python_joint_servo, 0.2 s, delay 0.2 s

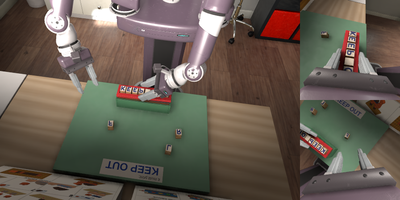R joints 22 6 46 94 47 34 71, 448 -246 181, 30 32 -90, 73 -68 0, 48. L joints -14 11 74 72 83 47 31, 384 -57 109, 0 -75 -66, -100 0 0, 53. Torso joints 694. Base. Camera 899 -1 765, -59 -3 -81, -13 99 5
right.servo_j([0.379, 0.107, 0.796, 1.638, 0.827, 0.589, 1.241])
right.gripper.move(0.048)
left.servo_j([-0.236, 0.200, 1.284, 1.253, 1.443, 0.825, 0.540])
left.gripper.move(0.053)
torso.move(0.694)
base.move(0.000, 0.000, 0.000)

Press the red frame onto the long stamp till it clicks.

right.servo_j([0.379, 0.108, 0.795, 1.637, 0.826, 0.589, 1.243])
left.servo_j([-0.245, 0.212, 1.284, 1.246, 1.440, 0.801, 0.542])
left.gripper.move(0.045)
